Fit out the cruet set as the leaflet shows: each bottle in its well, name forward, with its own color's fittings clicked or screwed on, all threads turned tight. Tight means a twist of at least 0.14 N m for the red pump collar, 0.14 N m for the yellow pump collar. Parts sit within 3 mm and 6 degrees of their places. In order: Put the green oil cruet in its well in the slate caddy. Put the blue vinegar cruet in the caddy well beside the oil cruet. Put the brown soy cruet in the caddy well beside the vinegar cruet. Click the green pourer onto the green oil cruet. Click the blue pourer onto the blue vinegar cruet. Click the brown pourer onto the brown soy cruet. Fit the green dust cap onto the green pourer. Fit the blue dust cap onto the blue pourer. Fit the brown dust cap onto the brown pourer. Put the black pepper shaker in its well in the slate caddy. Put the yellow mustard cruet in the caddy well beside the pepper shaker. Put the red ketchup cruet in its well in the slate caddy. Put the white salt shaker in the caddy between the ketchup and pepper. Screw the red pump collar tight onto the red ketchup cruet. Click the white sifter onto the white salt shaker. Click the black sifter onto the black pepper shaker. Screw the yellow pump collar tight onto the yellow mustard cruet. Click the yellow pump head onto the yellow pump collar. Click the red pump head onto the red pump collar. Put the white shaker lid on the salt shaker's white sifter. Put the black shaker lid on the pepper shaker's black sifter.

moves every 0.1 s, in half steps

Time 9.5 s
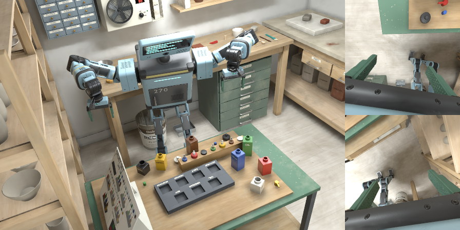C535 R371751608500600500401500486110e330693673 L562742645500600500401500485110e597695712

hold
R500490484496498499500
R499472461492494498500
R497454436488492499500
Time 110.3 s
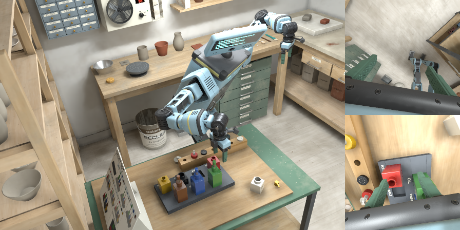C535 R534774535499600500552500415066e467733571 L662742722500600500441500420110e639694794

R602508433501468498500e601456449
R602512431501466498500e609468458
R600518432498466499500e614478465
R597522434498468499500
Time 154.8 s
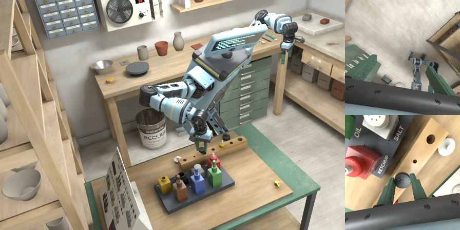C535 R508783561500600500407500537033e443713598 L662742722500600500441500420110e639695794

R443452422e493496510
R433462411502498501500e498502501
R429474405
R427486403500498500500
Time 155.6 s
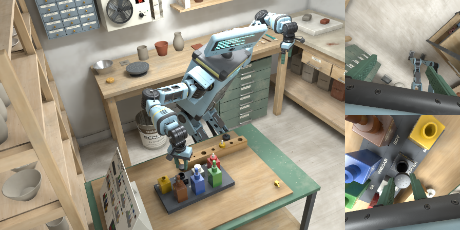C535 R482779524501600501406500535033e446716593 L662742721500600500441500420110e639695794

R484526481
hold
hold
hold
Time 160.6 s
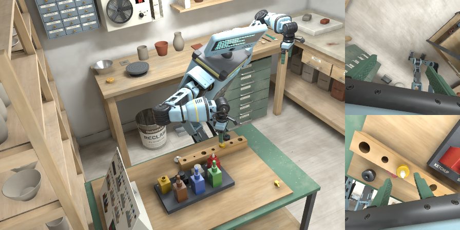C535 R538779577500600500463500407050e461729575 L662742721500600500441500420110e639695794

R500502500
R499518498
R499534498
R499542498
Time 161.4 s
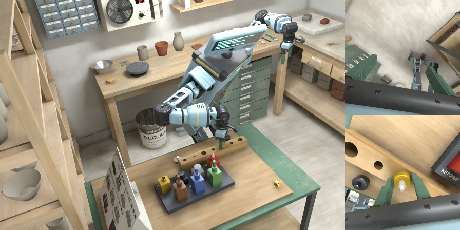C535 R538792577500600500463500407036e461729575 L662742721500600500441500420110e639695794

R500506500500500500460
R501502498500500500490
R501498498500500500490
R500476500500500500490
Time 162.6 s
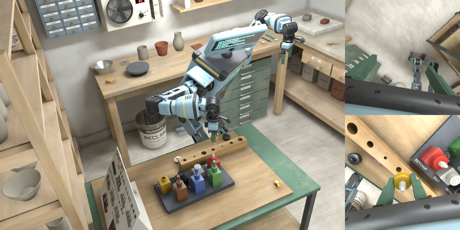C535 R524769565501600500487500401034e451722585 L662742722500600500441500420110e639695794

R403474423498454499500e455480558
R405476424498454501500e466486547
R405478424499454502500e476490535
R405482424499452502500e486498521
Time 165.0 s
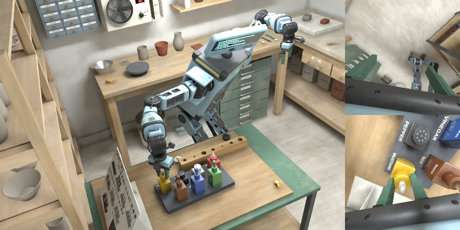C535 R459779512500600501589500454034e448724588 L662742721500600500441500420110e639695794

R500520500498488499500
R500512500500464500500
R500508500502442501500
R498512499502436501500
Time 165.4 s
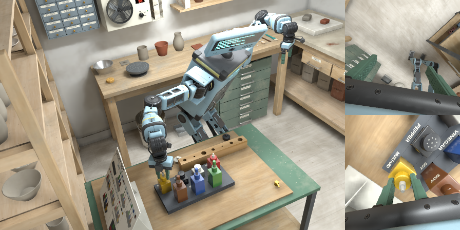C535 R459780512500600500598500482034e448724588 L662742722500600500441500420110e639695794

R499514498500442500500
R499508498501464498500
hold
hold
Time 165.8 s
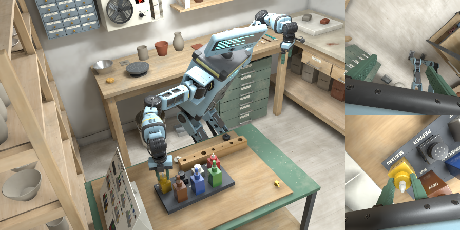C535 R459781512501600501600499502034e448724588 L662742722500600500441500420110e639695794

hold
R501504498499542502505
R501504498499590502500
R499504498499612502500e499500502
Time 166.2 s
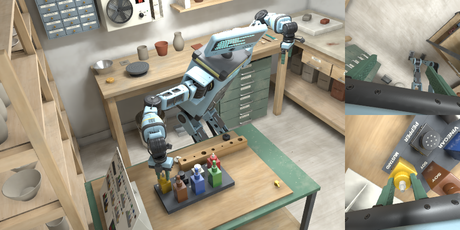C535 R459781512501600500592499462035e448724588 L662742722500600500441500420110e639695794

R499504498499614502500
R499504498499614502500
R499504498499614502500
R499504498499614502500
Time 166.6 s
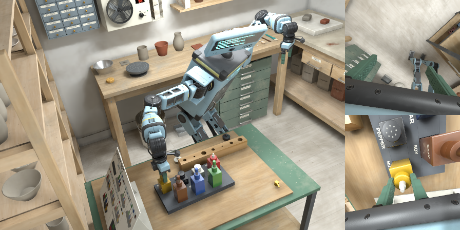C535 R459781512501600500534500406035e448723588 L662742722500600500441500420110e639695794

R499504498499614504500e500502500
R499504498499614504500
R499504498499614502500
R499504498499616502500
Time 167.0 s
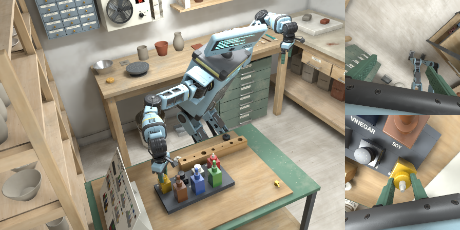C535 R459781512500600500453500412035e448723588 L662742722500600500441500420110e639694794

R499504498499616502500
R499504498499614502500
R499504498499614502500
R499504498499614502500e502498501
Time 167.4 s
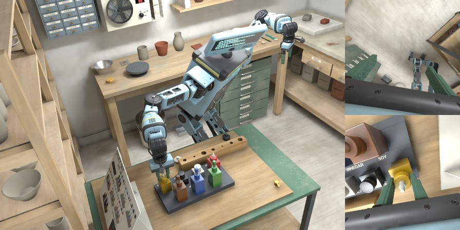C535 R459781512500600501403500476035e449722587 L662742722500600500441500420110e639694794

R499504498499614502500
R498504499499614502500
R498504499499614502500
R499504498499616502500e500502500
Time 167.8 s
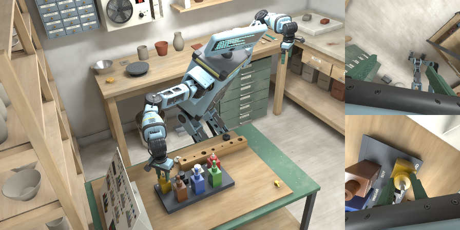C535 R459782512500600501417500556035e449721587 L662742722500600500441500420110e639695794

R499504498499614502500
R499504498499614502500
R498504499499614502500
R498504499499614502500
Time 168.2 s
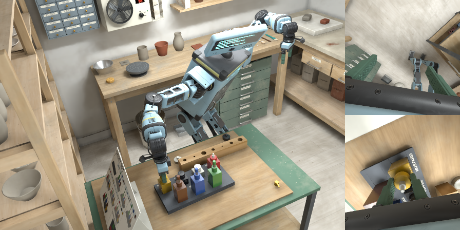C535 R459782512501600501486499599035e449720587 L662742722500600500441500420110e639694794

R499504498499614502500
R499504498499614502500
R499504498499616502500
R499504498499614502500e500500500
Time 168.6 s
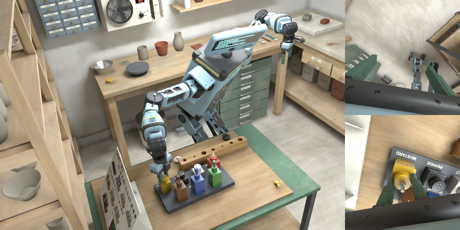C535 R459782512501600500565499576035e449718588 L662742722500600500441500420110e639694794

R499504498499606502500
R498502499499568502500
hold
hold
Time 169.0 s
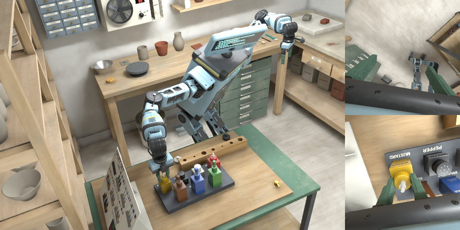C535 R459782512501600500589499545035e449718588 L662742722500600500441500420110e639694794

hold
R499502498500502500511
hold
hold
hold
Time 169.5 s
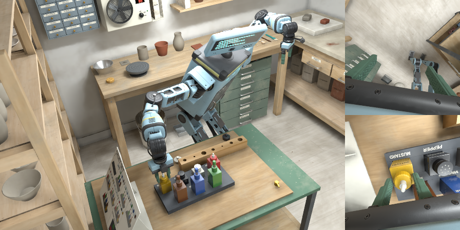C535 R459782512501600500590499544046e449718587 L662742721500600500441500420110e639694794

R499500502500474500500
R499498502502430501500
R500496500502400501500
R502498499500388500500
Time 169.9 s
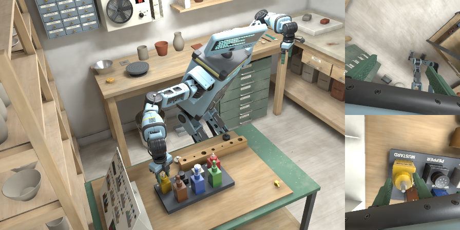C535 R459782512500600501562499578046e449719587 L662742722500600500441500420110e639694794

R500500500501388498500
R499500502501388498500
R500500500500388500500
R500500500500388500500
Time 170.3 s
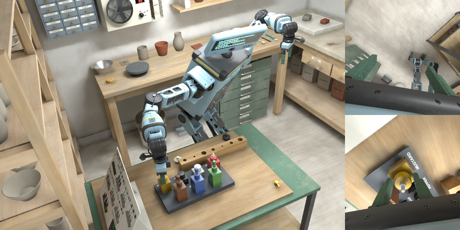C535 R459782512500600500483500599046e449719588 L662742721500600500441500420110e639694794

R500502500502388501500e499514498
R500502500502388499500
R500500500502388499500
R500500500500388500500
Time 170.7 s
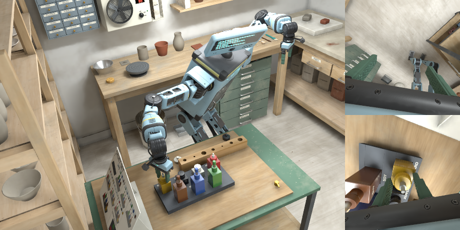C535 R459782512500600501415499553046e449721587 L662742721500600500441500420110e639694794

R500500500500388500500
R500500500502388501500
R500500500502388499500
R500500500501388498500
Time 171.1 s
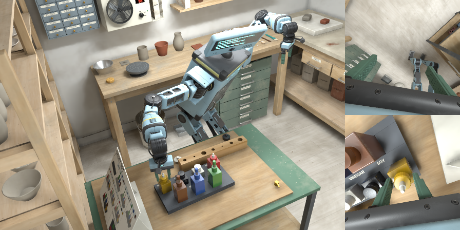C535 R459782512499600501404499473046e449722587 L662742721500600500441500420110e639694794

R500500500501388498500
R500500500500388500500e498508501
R500500500500388500500
R500500500500388500500
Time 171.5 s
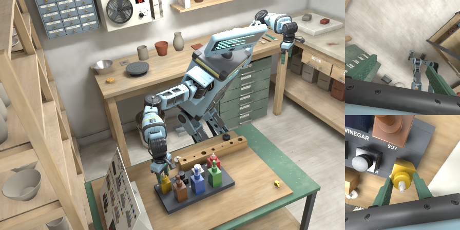C535 R459782512500600500456500410046e448723588 L662742721500600500441500420110e639695794

R500500500502388501500
R500502500502386501500
R500500500501388498500
R500500500501388498500
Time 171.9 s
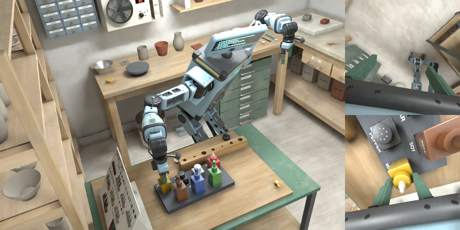C535 R459782512500600500537500407046e448723588 L662742721500600500441500420110e639695794

R500500500501388498500e498510499
R500500500500388500500
R500500500500388500500
R500500500502388501500
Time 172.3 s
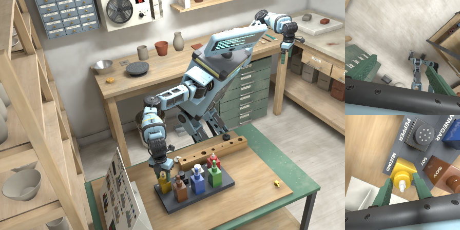C535 R459782512500600500594500465046e448724588 L662742721500600500441500420110e639694794

R500500500502412499495
R500500500501458498500
hold
R500500500500500500495
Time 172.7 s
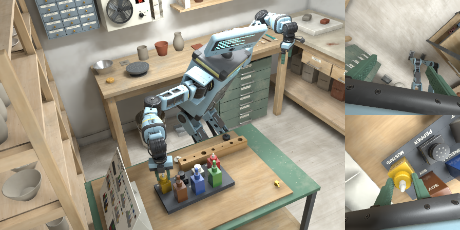C535 R459782512501600500600499505041e448724588 L662742721500600500441500420110e639695794

hold
R500500500500500500495
hold
hold
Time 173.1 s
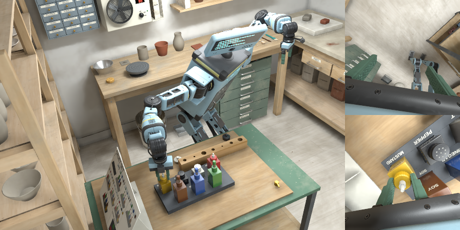C535 R459782512501600501600499505035e448724588 L662742721500600500441500420110e639695794

R500502500499526502500
R500502500499570502500
R498504499498602501500e498502501
R498504499499610502500
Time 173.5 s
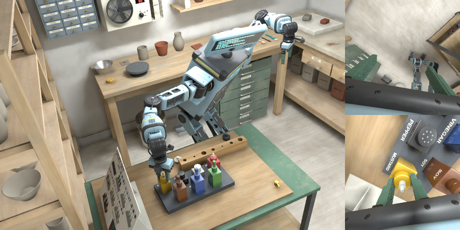C535 R459782512500600500588499452035e448724588 L662742722500600500441500420110e639695794

R500504500499612502500
R500504500499612502500
R500504500499612502500
R501504498499612502500
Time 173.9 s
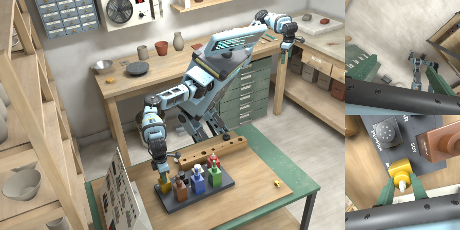C535 R459782512500600500523500403035e448723588 L662742722500600500441500420110e639695794

R501504498499612502500
R501504498500612500500e501504498
R501504498500612500500
R501504498499612502500
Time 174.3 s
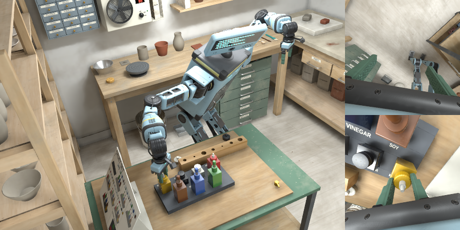C535 R459782512500600501443500418035e448723588 L662742722500600500441500420110e639694794

R501504498499612502500
R499504498498612501500
R499504498498612501500
R499504498499614502500
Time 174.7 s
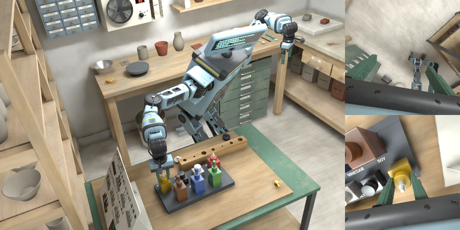C535 R459782512500600501401500487035e448722588 L662742722500600500441500420110e639694794

R499504498499614502500
R499504498499612504500e502500501
R499504498499612504500
R499504498499614502500
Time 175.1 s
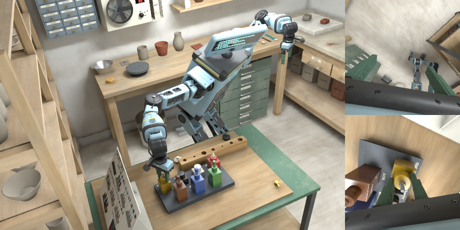C535 R460782512500600501424499565035e449721587 L662742722500600500441500420110e639695794

R499504498499612502500
R498502499499612502500
R498504499499612502500e499498502
R498502499499614502500
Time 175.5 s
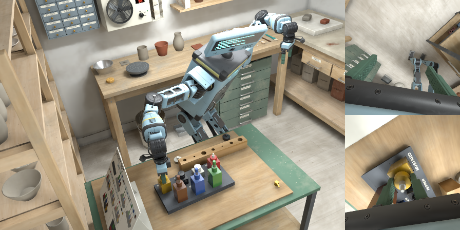C535 R460782512501600501497499600035e449720587 L662742722500600500441500420110e639695794

R498502499499614502500
R498502499499612502500
R499502498499612502500
R499502498499612502500
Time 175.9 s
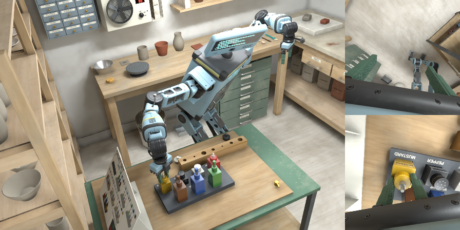C535 R459783512501600501573499569035e450718587 L662742722500600500441500420110e639695794

R498502499499588502500e500498500
R498502499499544502500
hold
hold
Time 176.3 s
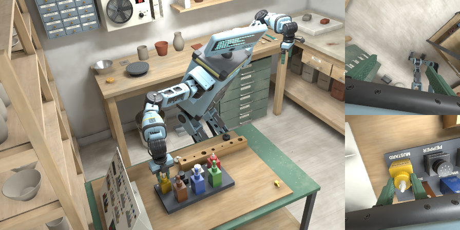C535 R459783512501600501590499544035e450718587 L662742722500600500441500420110e639695794

R498502499500500500511
hold
hold
R502500501499498502500
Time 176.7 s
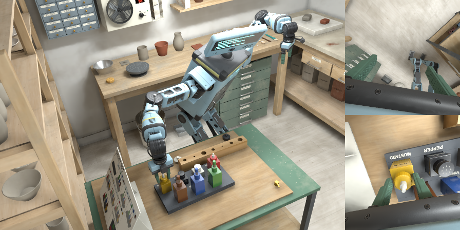C535 R459783512501600501590499544046e450718587 L662742721500600500441500420110e639695794

R502498501499492502500
R500498500500454500500
R500498500501412498500
R500498500501394498500
